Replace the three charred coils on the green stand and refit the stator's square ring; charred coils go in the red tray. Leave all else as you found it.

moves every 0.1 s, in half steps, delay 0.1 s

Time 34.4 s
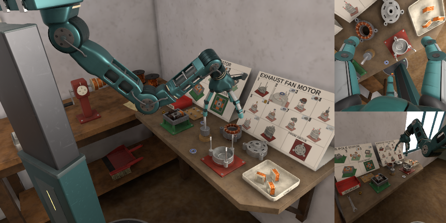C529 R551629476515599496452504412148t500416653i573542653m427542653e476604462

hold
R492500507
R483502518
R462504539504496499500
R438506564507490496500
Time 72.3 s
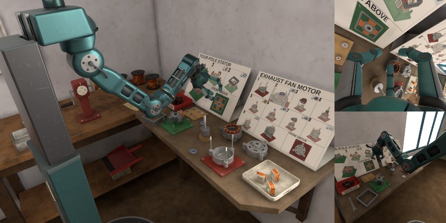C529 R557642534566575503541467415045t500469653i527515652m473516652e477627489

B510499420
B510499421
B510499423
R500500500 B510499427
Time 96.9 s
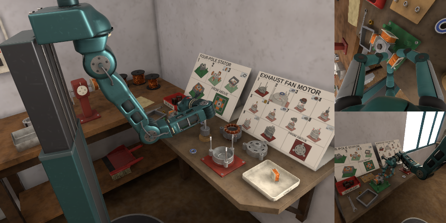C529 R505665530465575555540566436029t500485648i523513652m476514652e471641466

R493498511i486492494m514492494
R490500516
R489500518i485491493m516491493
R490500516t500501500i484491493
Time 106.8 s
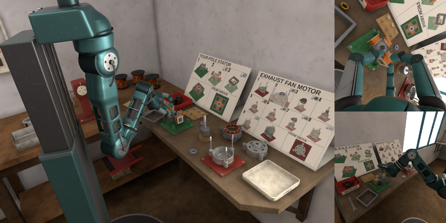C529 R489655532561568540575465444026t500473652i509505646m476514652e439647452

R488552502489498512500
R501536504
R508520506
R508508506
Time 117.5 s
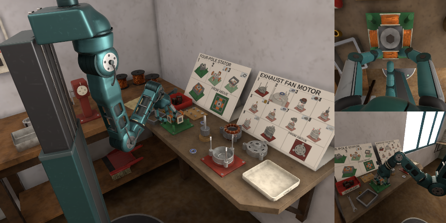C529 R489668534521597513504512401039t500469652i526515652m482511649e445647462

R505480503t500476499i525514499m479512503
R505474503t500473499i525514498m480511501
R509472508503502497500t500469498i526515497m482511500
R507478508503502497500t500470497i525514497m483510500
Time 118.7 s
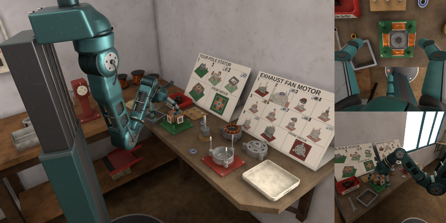C529 R486659540525595521505520402135t500424653i566538653m434538653e445647464

R474498531510498499500
R474498536509500501500
R474498538506500505500
R474500538502498508500
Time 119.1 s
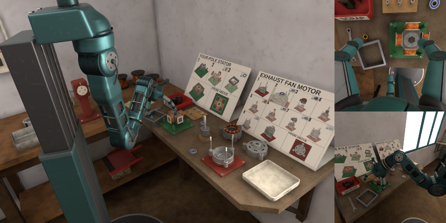C529 R480659547526593527506527404135t500424653i566538653m434538653e445647465

R475500535497498509500
R479500532495498510500
R482502529493498511500
R483504524491500511500
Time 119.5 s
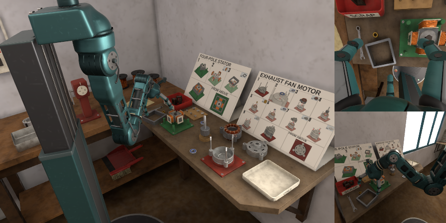C529 R476659554520594526505525403135t500424653i566538653m434538653e446646470

R484504522490500509500
R486504521490500509500
R488506521490500509500
R488508521488498510500
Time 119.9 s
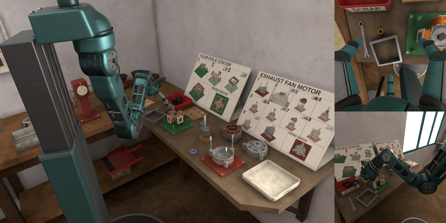C529 R472660559512598518504518402135t500424653i566538653m434538653e449643480

R489512518488498508500
R490512516490500507500
R492516513490500507500
R492518509490500507500
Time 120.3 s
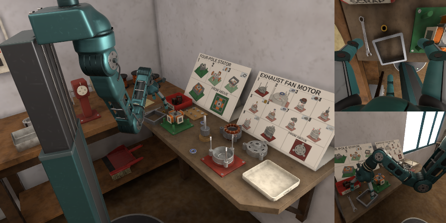C529 R469663563506599510503510401135t500424653i566538653m434538653e450641486

R495518506491500505500
R497516505493500504500
R499514504495500504500
R501510502495500504500
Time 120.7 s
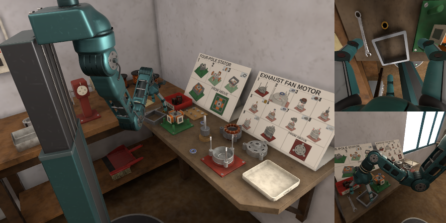C529 R468666564502600504503504400135t500424653i566538653m434538653e451640488

R500508500
R500508500496500501500
R500508500
R500506500499500503500
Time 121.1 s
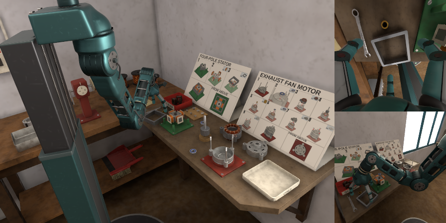C529 R468668564500600501503501400135t500424653i566538653m434538653e451640489

R500504500
R500502500498500501500
R500502500
hold
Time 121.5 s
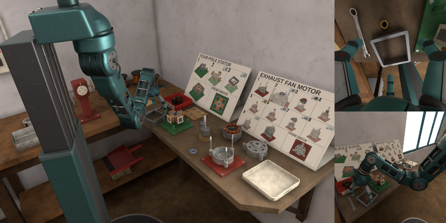C529 R468669564500600500503500400135t500424653i566538653m434538653e451640489

hold
hold
R500516500
R500532500
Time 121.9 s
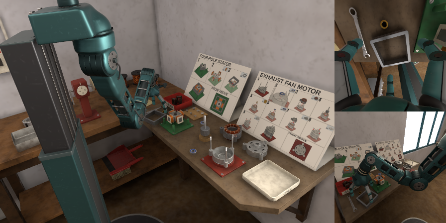C529 R468670564500600500503500400135t500424653i566538653m434538653e451640489

R499542498
R499540498
R500532500
R500520500
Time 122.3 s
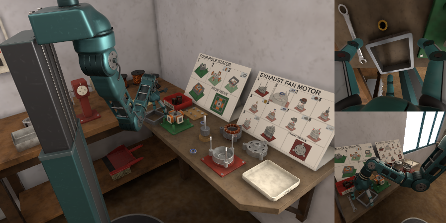C529 R468679564500600499503499400135t500424653i566538653m434538653e450641487

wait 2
R500500500
hold
Rt500502500i498499500m502499500
Rt500508500i493496500m506496500
Rt500511500i490494500m509495500
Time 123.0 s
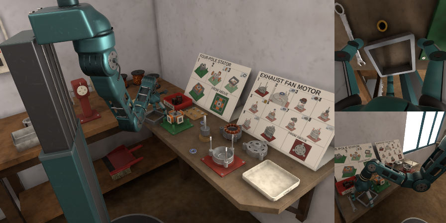C529 R468680564500600499503499400129t500428653i563536653m437536653e450641486

Rt500509500i490494500m509495500
Rt500497500i496498500m503498500
Rt500501501i493496501m506496501
Rt500514502i479488501m521488501
Rt500527500i464479496m536479496
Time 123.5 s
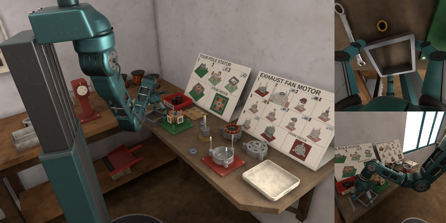C529 R468680564500600499503499400118t500431653i557533653m442533653e450641486

R501498502t500529499i461478494m539477494
R501484502
R501466502502500499500
R500436500510502497500
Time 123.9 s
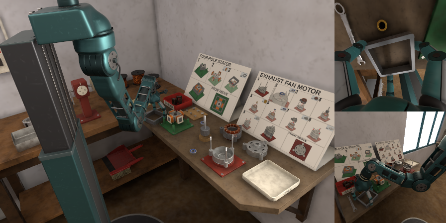C529 R468677564500600500503500400114t500432653i556532653m444532653e450641487

R499410496517504493500
R500404494524508490500
R505416490528510489500
R517442482524510490500
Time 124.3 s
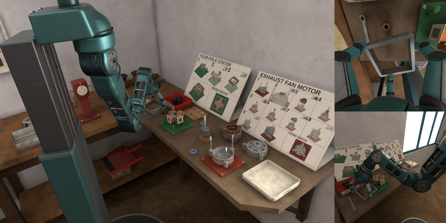C529 R468661564505599513500513401114t500432653i556532653m444532653e450641485

R536462474518510492500
R564478457509514495500
R584486442497518499500
R588494441485518507500
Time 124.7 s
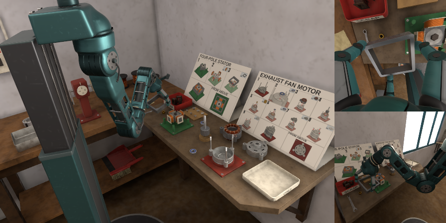C529 R481654555512597522490523403114t500432653i556532653m444532653e451644478

R580498447475514514500
R572504454472512517500
R561506462474510517500
R543510472483506512500
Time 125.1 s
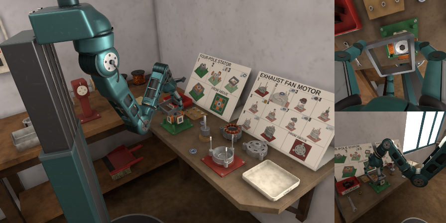C529 R495656546503600506480507402114t500432653i556532653m444532653e458641482

R526510481491502505500
R510510491
R503506497
hold
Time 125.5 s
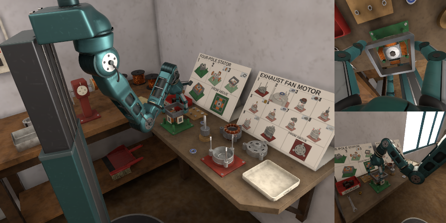C529 R499658542499600500478500402114t500432653i556532653m444532653e463640483

hold
hold
hold
hold
hold
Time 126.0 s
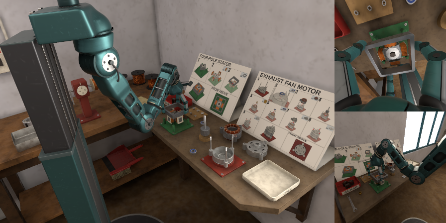C529 R500659542500600500478500402114t500432653i556532653m444532653e462640483

R497494499
hold
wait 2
R497504499498500501500
R497512499
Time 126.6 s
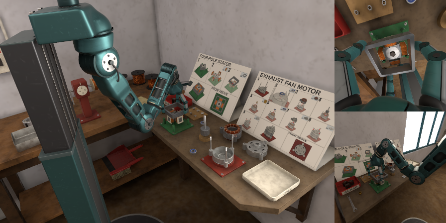C529 R499659542500600500478500402114t500432653i556532653m444532653e462640483

R497514499
R499514498
R500514500
R500514500
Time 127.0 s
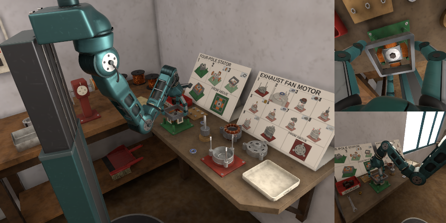C529 R499663542499600499478499402114t500432653i556532653m444532653e461641481

R500518500
R497522499
R497518499
R500510500
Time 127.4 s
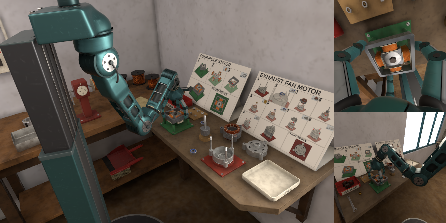C529 R499667542499600499478499402114t500432653i556532653m444532653e460642480

R500504500
hold
hold
R498504501t500514501i480488500m519489500
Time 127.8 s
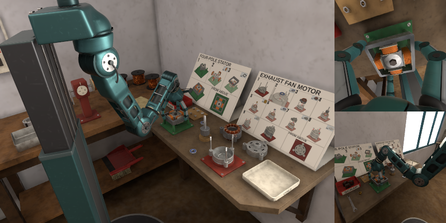C529 R499668542500600500478499402115t500432653i556532653m444532653e459642479

Rt500500501i500500501m500500501
Rt500499500i501500500m499500500
R500502500t500499500i501501500m499501500
R500500500t500499500i501501500m499501500
R500496500t500498500i501501500m498501500
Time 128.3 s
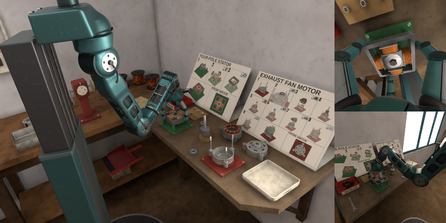C529 R499669542500600499478499402120t500429653i558534653m442534653e459642479

R499490498t500493500i507504500m493504500
R499484498t500490500i512507500m488507500
R500472500501500497500t500491500i512507500m488507500
R500462500505500494500t500493499i507504499m493504499
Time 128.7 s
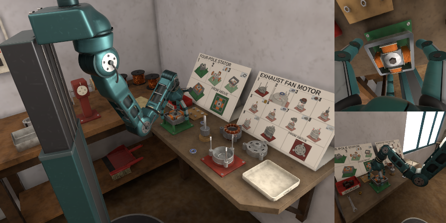C529 R499666542500600500478499402142t500420653i568539653m432539653e460641480

R497460497513500489500
R494460494522500483500t500499500
R493464490526500477500
R491468490528500476500
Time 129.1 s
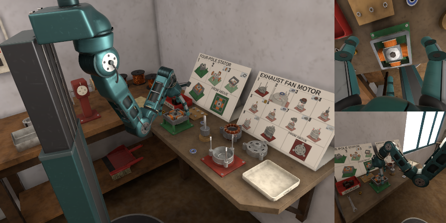C529 R499658541510599511479513403148t500415652i572542652m428542652e456644475

R491472490526500477500
R493472490526500477500
R493472490526500477500
R493472490526500477500
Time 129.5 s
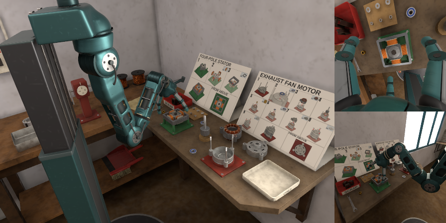C529 R497652540524593528482533407148t500416653i572542652m427542652e449646467

R491472490523500480500
R493472492520500483500
R496478495513500488500
R497488497508500493500
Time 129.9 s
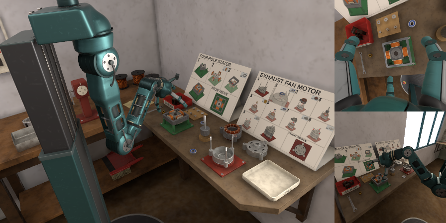C529 R496645538538581544489551415148t500416653i572542652m427542652e441647455

R497494499
R500498500
hold
hold
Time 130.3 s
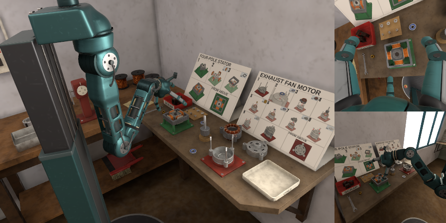C529 R496644538540579546490553416148t500416653i572542652m427542652e440647455

hold
hold
hold
R503502501
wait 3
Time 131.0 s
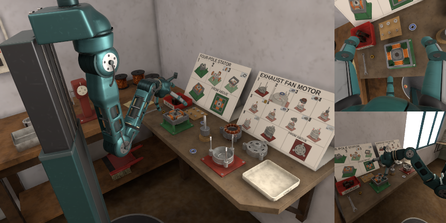C529 R496644538540580546490553416148t500416653i572542652m427542652e440647455

hold
hold
hold
hold
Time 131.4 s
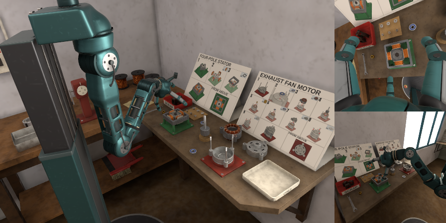C529 R496644538540580546490553416148t500416653i572542652m427542652e440647455

hold
hold
hold
hold
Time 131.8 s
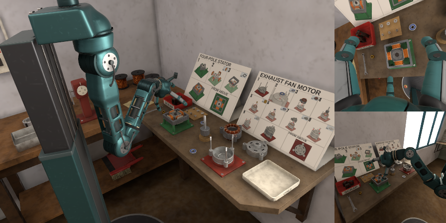C529 R496644538540580546490553416148t500416653i572542652m427542652e440647455

done
